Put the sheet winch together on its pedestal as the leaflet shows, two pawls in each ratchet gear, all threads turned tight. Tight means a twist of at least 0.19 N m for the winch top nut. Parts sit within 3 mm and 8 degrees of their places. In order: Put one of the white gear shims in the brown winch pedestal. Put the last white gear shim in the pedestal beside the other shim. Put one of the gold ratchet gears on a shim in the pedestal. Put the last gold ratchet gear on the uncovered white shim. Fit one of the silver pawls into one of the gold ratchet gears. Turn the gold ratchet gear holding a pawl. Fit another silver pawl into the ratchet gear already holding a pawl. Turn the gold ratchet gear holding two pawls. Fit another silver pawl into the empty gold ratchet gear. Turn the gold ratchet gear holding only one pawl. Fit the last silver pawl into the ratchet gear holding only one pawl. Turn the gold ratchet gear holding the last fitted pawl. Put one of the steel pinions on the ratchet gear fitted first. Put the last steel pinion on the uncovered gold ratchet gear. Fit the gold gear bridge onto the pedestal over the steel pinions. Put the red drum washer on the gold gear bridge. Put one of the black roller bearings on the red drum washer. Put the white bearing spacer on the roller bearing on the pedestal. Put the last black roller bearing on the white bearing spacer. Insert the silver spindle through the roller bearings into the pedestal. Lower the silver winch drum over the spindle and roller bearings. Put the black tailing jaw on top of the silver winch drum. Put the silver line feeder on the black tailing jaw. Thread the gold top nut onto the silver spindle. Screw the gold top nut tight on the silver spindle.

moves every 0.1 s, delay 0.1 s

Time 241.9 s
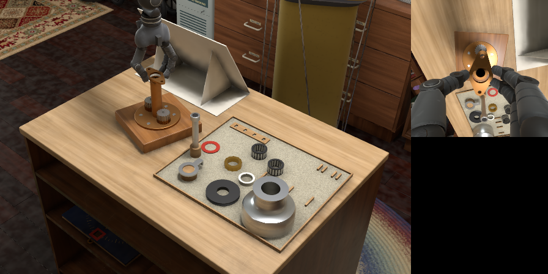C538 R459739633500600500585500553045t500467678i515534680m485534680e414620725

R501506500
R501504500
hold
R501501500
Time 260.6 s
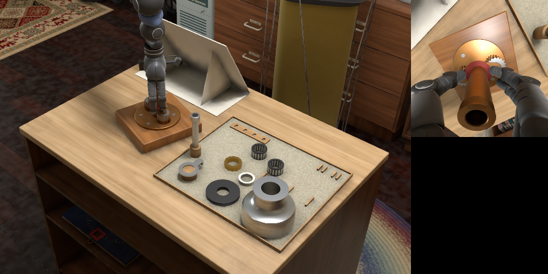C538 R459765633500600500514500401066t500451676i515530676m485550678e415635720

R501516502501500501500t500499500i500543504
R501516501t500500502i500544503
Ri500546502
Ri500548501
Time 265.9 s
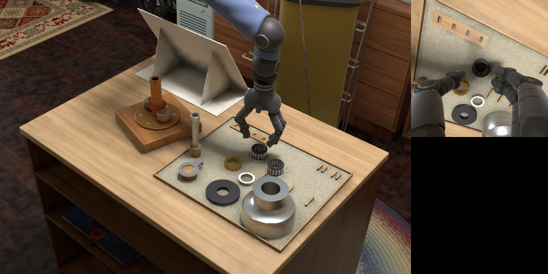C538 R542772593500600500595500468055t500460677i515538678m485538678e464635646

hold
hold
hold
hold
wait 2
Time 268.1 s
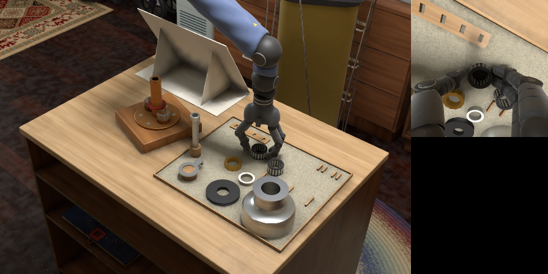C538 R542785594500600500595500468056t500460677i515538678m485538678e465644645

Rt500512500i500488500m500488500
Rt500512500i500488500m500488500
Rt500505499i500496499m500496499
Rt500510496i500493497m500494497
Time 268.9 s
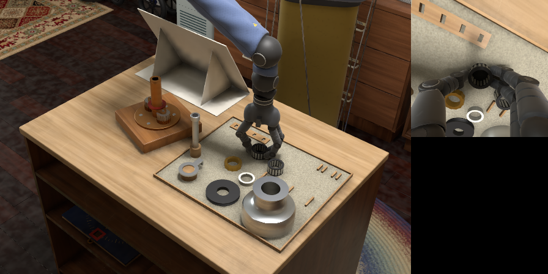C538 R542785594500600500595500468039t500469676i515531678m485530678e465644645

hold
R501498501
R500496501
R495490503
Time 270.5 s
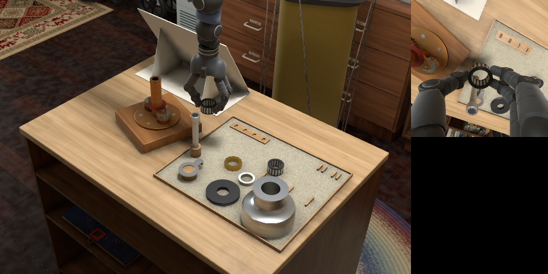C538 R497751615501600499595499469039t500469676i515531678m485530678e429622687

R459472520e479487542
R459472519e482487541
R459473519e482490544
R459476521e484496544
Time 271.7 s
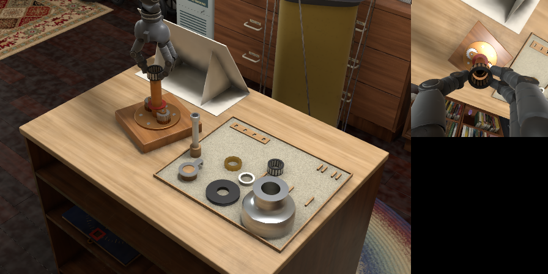C538 R459736633500600500595500468039t500469676i515531678m485530678e414618725

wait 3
R502500501
hold
hold
R501502501
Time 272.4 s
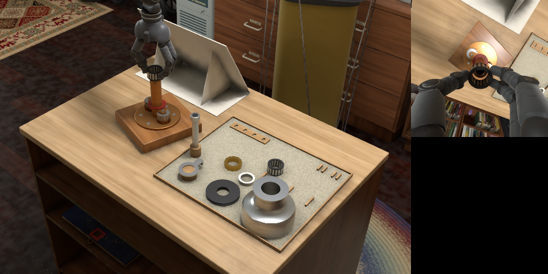C538 R459736633500600500595500468039t500469676i515531678m485530678e414618725

R501504501
R502505501
R502504500
R502504500
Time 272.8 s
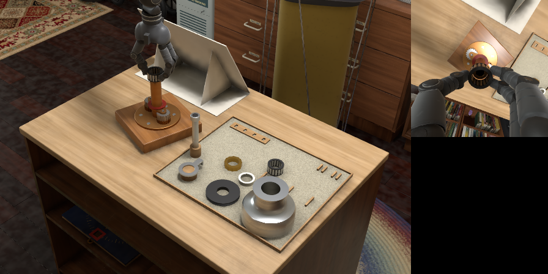C538 R459738633500600500595500468039t500469676i515531678m485530678e414619725

R501503501
hold
R501501500
hold
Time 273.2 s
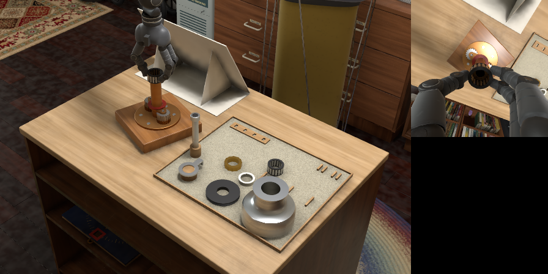C538 R459739633500600500595500468039t500469676i515531678m485530678e414620725

R502500500
R503500501
hold
R502500502
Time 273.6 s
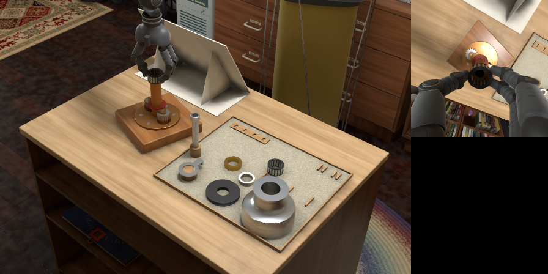C538 R459739633500600500595500468039t500469676i515531678m485530678e414620724

R501500502
hold
R500500501
R500500500
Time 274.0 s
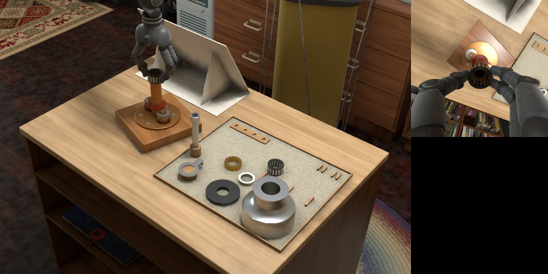C538 R459739633500600500595500468039t500469676i515531678m485530678e414620725

hold
R501500500
R502501501
hold
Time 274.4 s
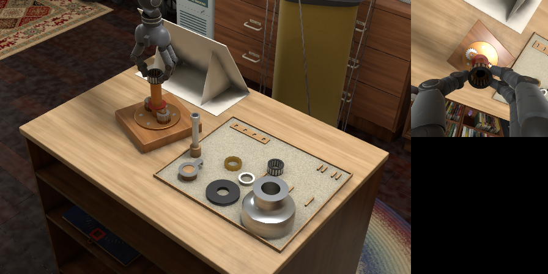C538 R459739633500600500595500468039t500469676i515531678m485530678e414620725

hold
hold
R502510501e500510500
R501522501e500513498
R501536501e500514495
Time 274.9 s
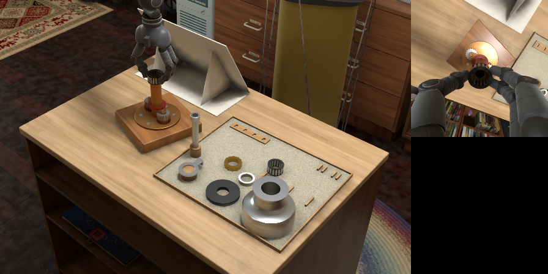C538 R459743633500600500595500468039t500469676i515531678m485530678e414623724

R501542500
R501542501
R501533501
R502519501e498515502
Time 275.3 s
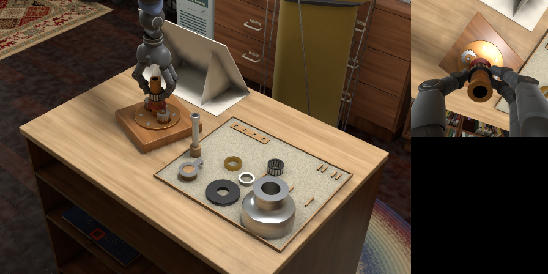C538 R459760633500600501595500468039t500469676i515531678m485530678e415629719

R501508501e498515505
hold
hold
R501502501
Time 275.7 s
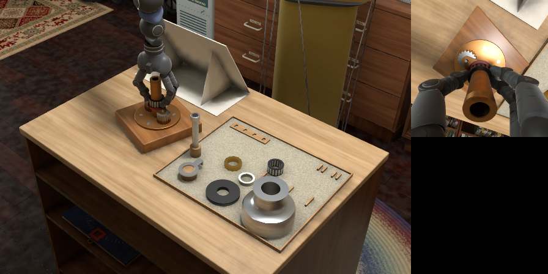C538 R459763633500600500595500468039t500468676i515531678m485529678e415633720

hold
Rt500513496i500490497m500491497
Rt500504499i500496499m500497499
Rt500499500i500501500m500501500
Rt500498500i500502500m500502500
Rt500497500i500503500m500503500
Rt500496500i500504500m500504500
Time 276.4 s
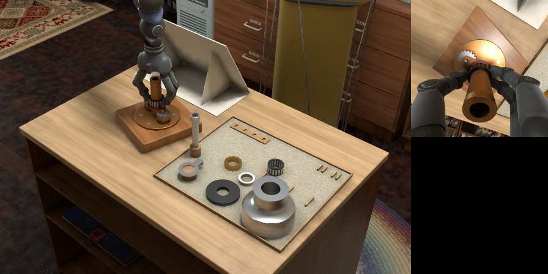C538 R459763633500600500595500468044t500466676i515533678m485531678e415633720

Rt500496500i500504500m500506500
Rm500504500
hold
R501498501
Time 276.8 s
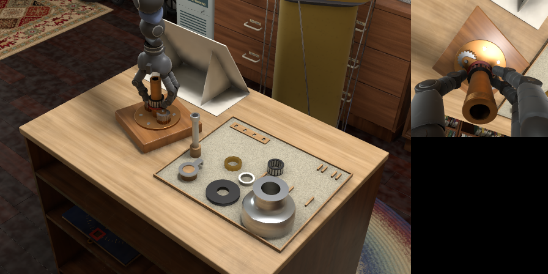C538 R459763633500600500595500468052t500462676i515537678m485537678e415633720

R501494501
R501483500
R502472500
R502460500
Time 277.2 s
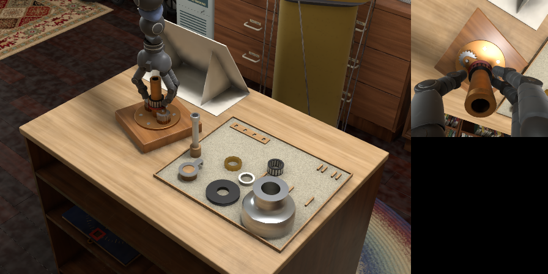C538 R459758633500600500595500468053t500462676i515537678m485537678e414631722

R502452500e499483510
R503448499501499500500e500480507
R505448497501497500500e501480504
R512453490501493500500
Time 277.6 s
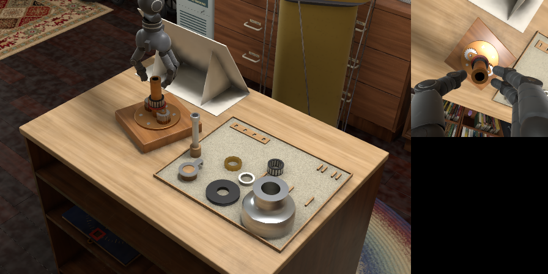C538 R459738633500600499595500469053t500462676i515537678m485537678e414623726

R519462482501488500500
R529477472501482500500e515472463
R536490466501477500500e520470453
R540499463500474500500e522480450
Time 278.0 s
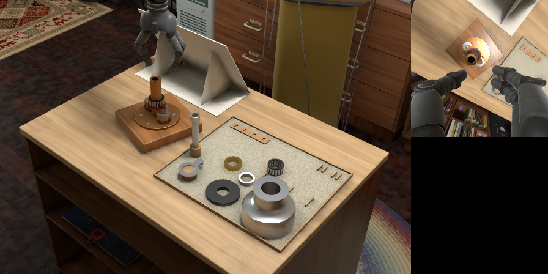C538 R468724624500600500599500490053t500462676i515537678m485537678e420612712

R541506464500474500500e522491451
R540509464500474500500e524494451
R540509464499474500500e526496452
R540509463499474500500e526498455
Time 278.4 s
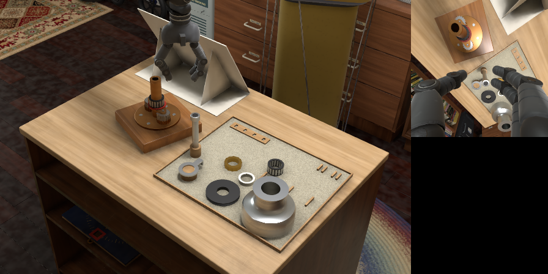C538 R485727607500600501596500529053t500462676i515537678m485537678e431608690

R540511464499474499500e528500456
R539516465499476499500e529502458
R537521467499477500500
R534527469499478500500
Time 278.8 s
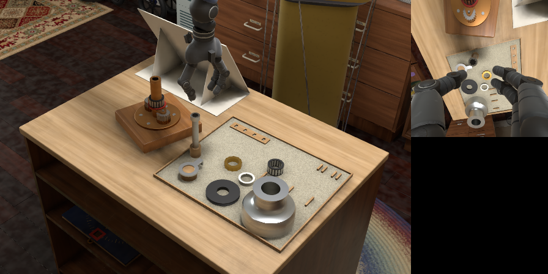C538 R502733592500600501579500562053t500462676i515537678m485537678e444609670

R533530470499478500500e527523463
R533533470499479500500e527525465
R533534470499479499500e532520465
R533533470499479499500e535516466
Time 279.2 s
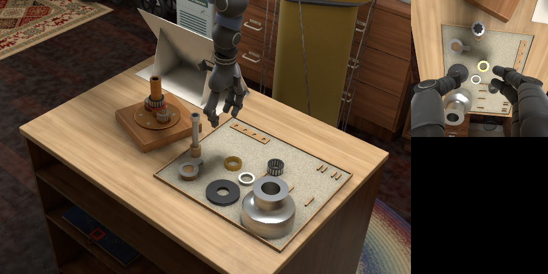C538 R516746578500600501555499584053t500462676i515537678m485537678e458617654

R532533472499479500500
R528536475499482500500
R523540480499486500500
R514542487498491500500
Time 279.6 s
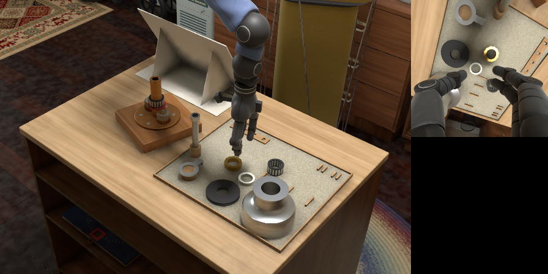C538 R529761566500600502528498596053t500462676i515537678m485537678e473626641

R506541495498495500500
R501532500e506520495
R501519501e504511497
R501508500
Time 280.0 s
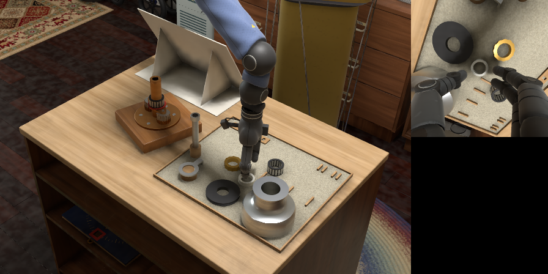C538 R531776563500600501521499598053t500462676i515537678m485537678e477634638

hold
hold
hold
hold
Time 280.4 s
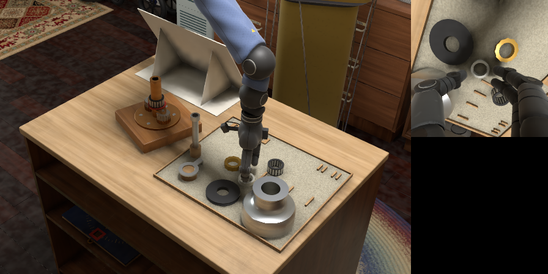C538 R531777563500600500522500598053t500462676i515537678m485537678e476634638

hold
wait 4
R501506501
R501512501
R501518502
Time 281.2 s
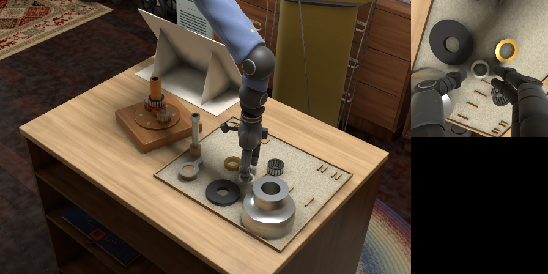C538 R531779563500600500522500598053t500462676i515537678m485537678e477636637

R500519502
R500514501
R501507500
hold
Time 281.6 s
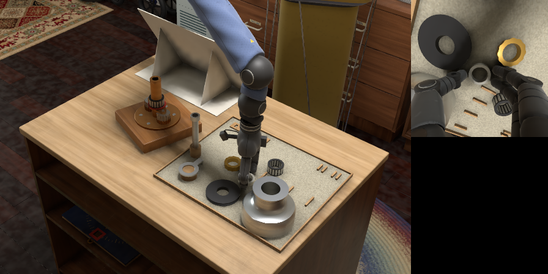C538 R531785563500600500522500598053t500462676i515537678m485537678e478640637

hold
hold
R501501501t500508500i500492500m500492500
Rt500512500i500489500m500489500
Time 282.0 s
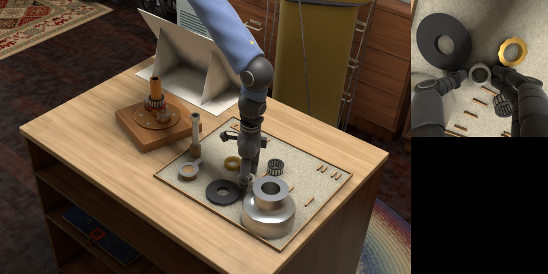C538 R531786563500600500522500598050t500463676i515536678m485536678e478640637

Rt500507500i500494500m500493500
Rt500502499m500498499
Rt500506497i500494498m500497498
Rt500510496i500492497m500494498
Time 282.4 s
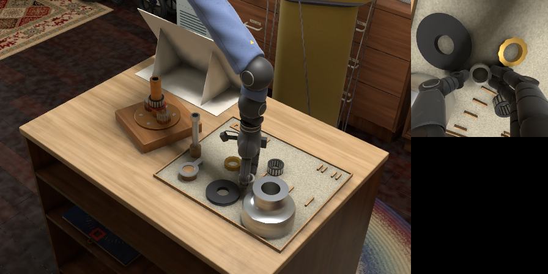C538 R531786563500600500522500598040t500468676i515531678m485530677e478640637

Rt500510497i500492498
Rt500510498i500491498m500493499
hold
hold
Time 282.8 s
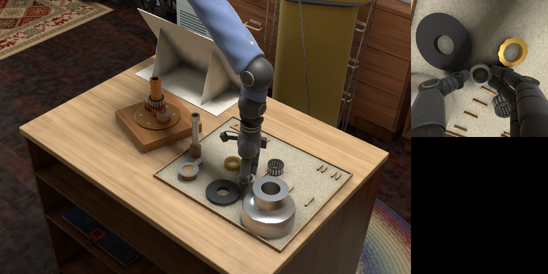C538 R531786563500600500522500598039t500469676i515531677m485530677e478640637

hold
R501499501
R500496501
R497489504
R492480508
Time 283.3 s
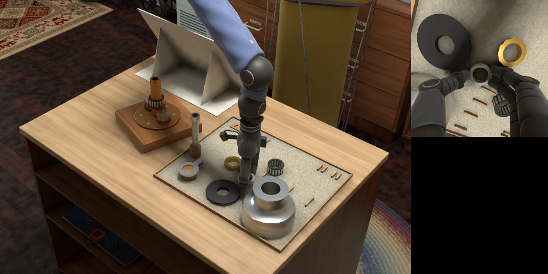C538 R530784564500600500522500598039t500469676i515531678m485530678e476639638

R485471515
R480465521e474472519
R476462525
R475461526
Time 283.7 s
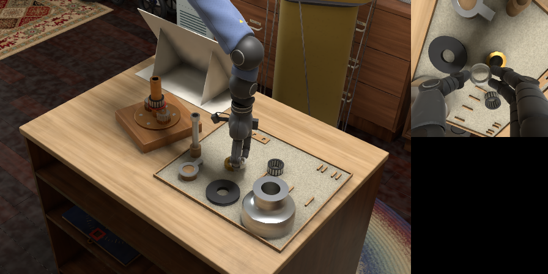C538 R522770572500600499522501598039t500469676i515531678m485530678e465628646

R474461526
R474462526
R474462527e474473530
R473463527
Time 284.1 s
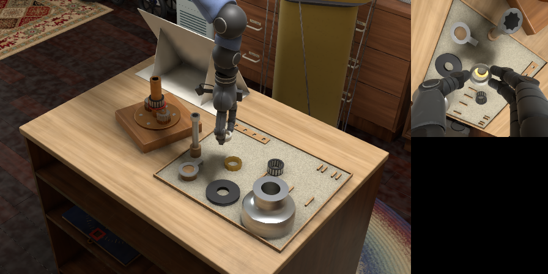C538 R510753583500600499522501598039t500469676i515531678m485530678e452617660

R471467529
R469474532
R466481534
R464487536e473492540
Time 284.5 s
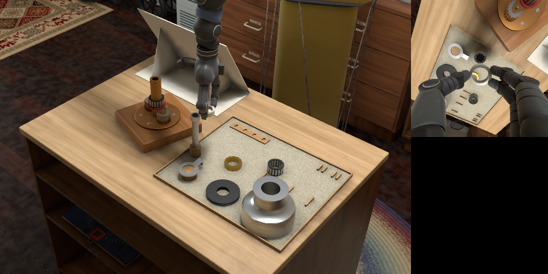C538 R497741596500600499522501598039t500469676i515531678m485530678e439610677

R463490537e473493543
R463491538
R463492538
R463492537
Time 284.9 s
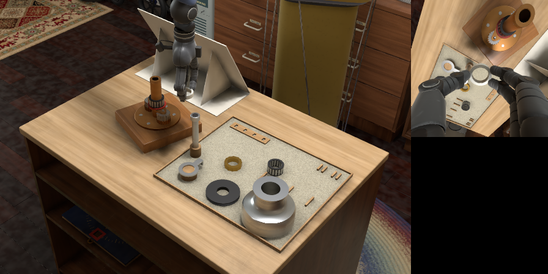C538 R480737612500600499522501598039t500469676i515531678m485530678e427609697

R463492537e479503547
R464494537e481504547
R468498533e484508542
R474502528e487509536
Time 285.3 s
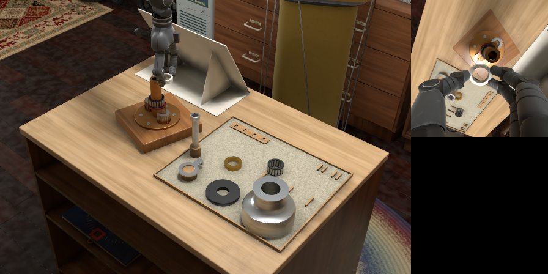C538 R464735627501600499522501598039t500469676i515531678m485530678e418611718

R483505518
R491505509
R498504504
hold
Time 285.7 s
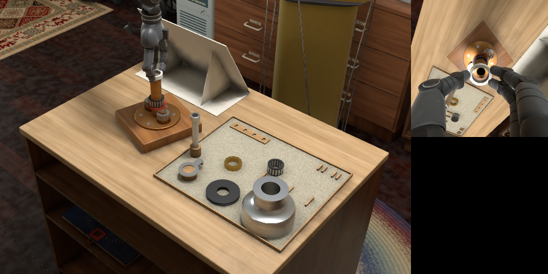C538 R459737632500600499522500598039t500469676i515531678m485530678e416614724

hold
hold
hold
hold
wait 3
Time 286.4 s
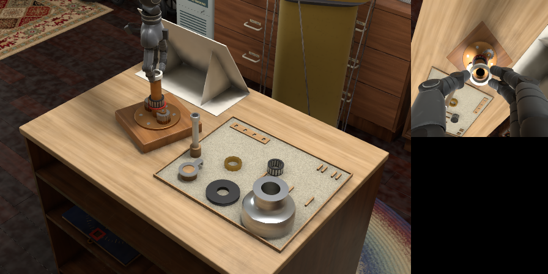C538 R459737633500600500522500598039t500469676i515531678m485530678e416614724

R502502501
R502503501
R502504500
R502504500
R502504501
